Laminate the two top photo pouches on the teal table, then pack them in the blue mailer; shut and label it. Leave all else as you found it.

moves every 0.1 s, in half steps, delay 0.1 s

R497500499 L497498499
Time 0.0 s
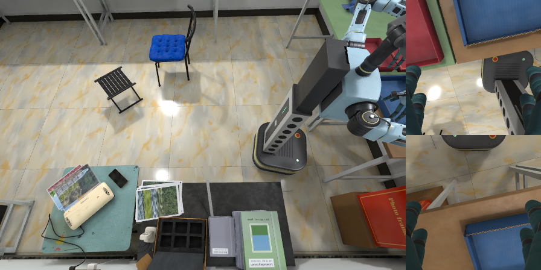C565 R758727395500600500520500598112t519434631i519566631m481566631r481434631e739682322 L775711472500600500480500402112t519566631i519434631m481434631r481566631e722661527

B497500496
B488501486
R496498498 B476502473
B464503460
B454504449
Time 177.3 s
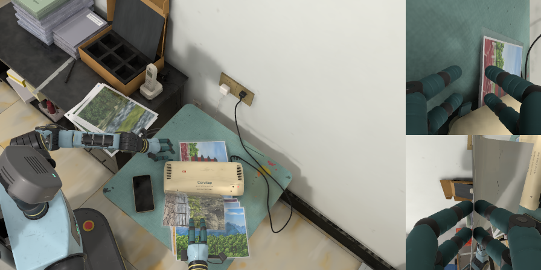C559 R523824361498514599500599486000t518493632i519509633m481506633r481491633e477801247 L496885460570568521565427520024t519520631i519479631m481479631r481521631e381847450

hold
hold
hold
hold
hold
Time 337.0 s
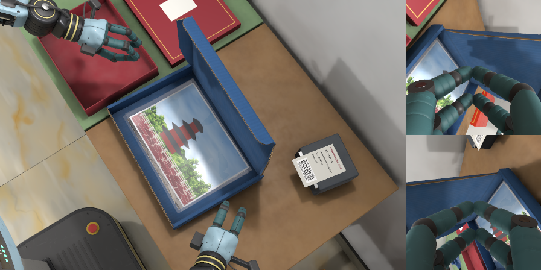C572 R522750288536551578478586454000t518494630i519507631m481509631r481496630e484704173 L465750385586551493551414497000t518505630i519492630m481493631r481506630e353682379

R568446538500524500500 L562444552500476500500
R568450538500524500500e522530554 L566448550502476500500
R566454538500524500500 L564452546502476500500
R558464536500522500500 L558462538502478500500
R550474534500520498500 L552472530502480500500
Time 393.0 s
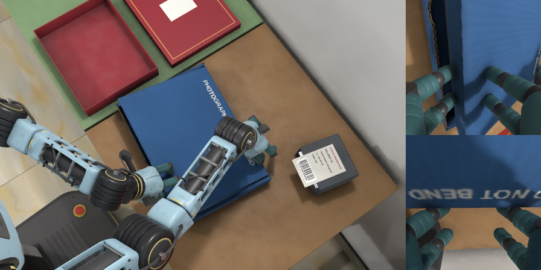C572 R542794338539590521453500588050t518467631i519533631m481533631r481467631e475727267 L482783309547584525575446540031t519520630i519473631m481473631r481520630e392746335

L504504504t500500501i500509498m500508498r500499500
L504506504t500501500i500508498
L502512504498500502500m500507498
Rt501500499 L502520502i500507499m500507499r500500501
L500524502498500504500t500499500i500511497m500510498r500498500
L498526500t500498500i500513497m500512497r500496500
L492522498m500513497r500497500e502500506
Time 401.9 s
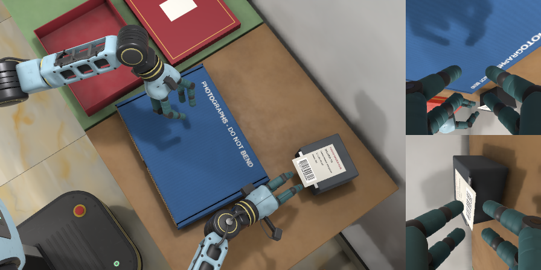C572 R558784308577537552470593480020t519482631i519518631m481517631r481482631e478734220 L490770353544585470556500583025t519521631i519479631m481480631r481520631e393740354

R526506520
R524502520
R522500518
R516500514
R512498510
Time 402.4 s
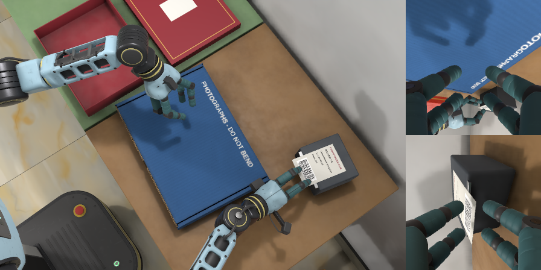C572 R564786312577536552470593480020t519482631i519518631m481517631r481482631e479735227 L490770353544585470556500583025t519521631i519479631m481480631r481520631e393740354

R506498506
hold
hold
hold
Rt500505500i500495500m500496500r500505500
hold
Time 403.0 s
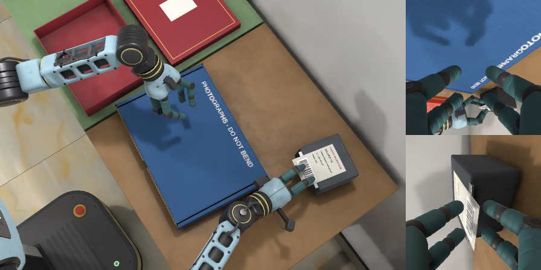C572 R565786313577536552470593480020t519482631i519518631m481517631r481482631e480735229 L490770353544585470556500583025t519521631i519479631m481480631r481520631e393740354

Rt500505500i500495500m500495500r500505500
Rt500505500i500495500m500495500r500505500
Rt500505500i500495500m500496500r500505500
Rt500505500i500495500m500495500r500505500
Rt500505500i500495500m500495500r500505500
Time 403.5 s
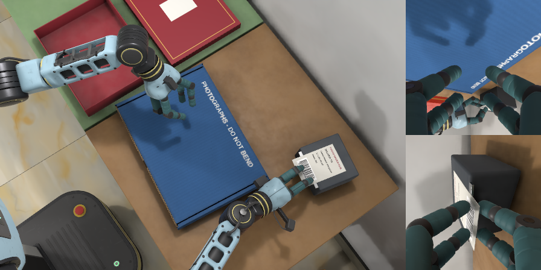C572 R565786313577536552470593480004t519491631i519510631m481511631r481490631e480735229 L490770353544585470556500583025t519521631i519479631m481480631r481520631e393740354

Rt500505500i500495500m500495500r500505500
Rt500501500i500497500m500497500r500502500
R496498500t500509495i500486493m500487493r500514493
R496498500t500517489i500473483m500474483r500526483
Rt500523485i500466474m500467475r500534474
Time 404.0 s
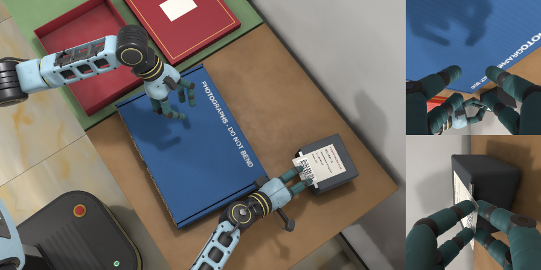C572 R565786313577536552470593480000t519494631i519507631m481506631r481494631e480735229 L490770353544585470556500583025t519521631i519479631m481480631r481520631e393740354

R494498498i500467475m500468476r500533475
Rt499521487m500469477r500532476
hold
hold
hold
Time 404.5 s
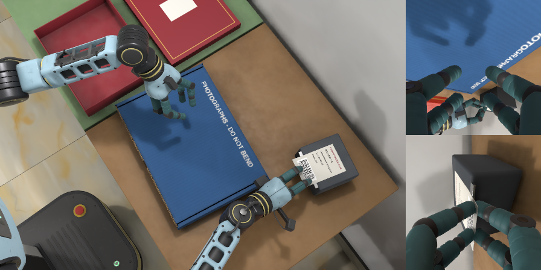C572 R565786313578536552470593480000t519496630i519506631m481505630r481495630e480735228 L491770353544585470556500583025t519521631i519479631m481480631r481520631e393740354

hold
R494496498
R492490498
R492482498
R486470494500500498500
R480458490
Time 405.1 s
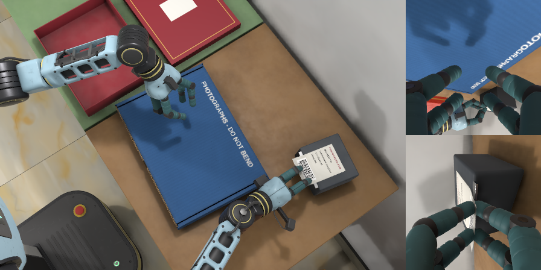C572 R564784313578536552470593480000t518496630i519506630m481505630r481495630e480734226 L490770353544585470556500583025t519521631i519479631m481480631r481520631e393740354

R472448490502498496500
R462444488502496496500
R446448492502496496500
R428456498502496496500
R406470512502496498500
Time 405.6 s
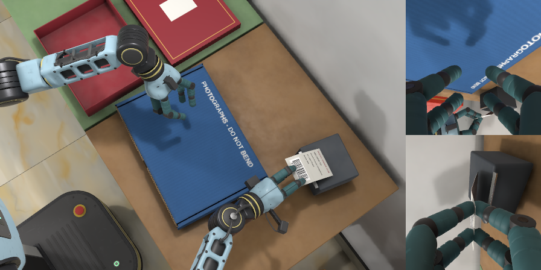C572 R556773311578533554473594481000t518496630i519505630m481505630r481495630e481730216 L491770353544585470556500583025t519521631i519479631m481480631r481520631e393740354

R388482524502494498500
R374494534502494498500
R368498538502494498500
R364500540
R364502540502496498500t500520488
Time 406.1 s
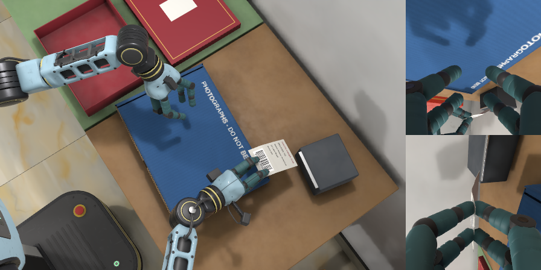C572 R531772317576532557474595480000t518496630i519505630m481505630r481495630e476734213 L490770353544585470556500583025t519521631i519479631m481480631r481520631e393740354

R364502540502494498500
R364502538502494498500
R368500538
R376502536502496500500
R400500530502496500500
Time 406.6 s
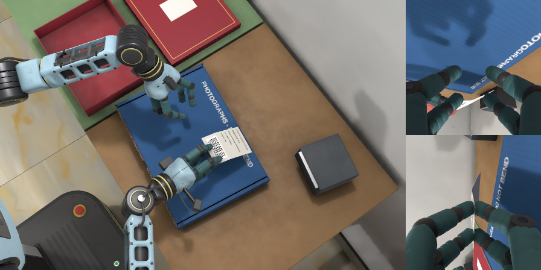C572 R504772325574531559476595480000t519495630i519505630m481505630r481495630e468742217 L490770353544585470556500583025t519521631i519479631m481480631r481520631e393740354

R426500520
R456500512
R480500504500498500500
hold
hold
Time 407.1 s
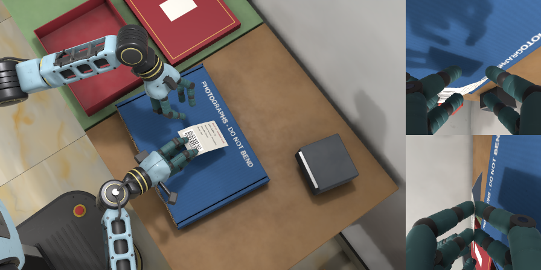C572 R495773328573531561476595480000t519495630i519505630m481505630r481495630e465745219 L490770353544585470556500583025t519521631i519479631m481480631r481520631e393740354

R498498500
hold
R496502500
R494506500498500500500
R490516502496500504500
R484526502494500506500
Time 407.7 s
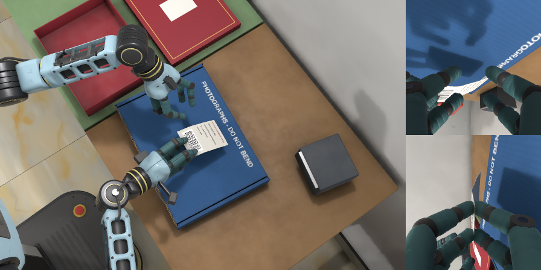C572 R494774328573532560475595479000t519495630i519505630m481505630r481495630e464745220 L490770353544585470556500583025t519521631i519479631m481480631r481520631e393740354

R480532504492500510500
R476536502490500512500
R476534500488500514500
R478532496488500514500
R480530496488500516500 L506504492
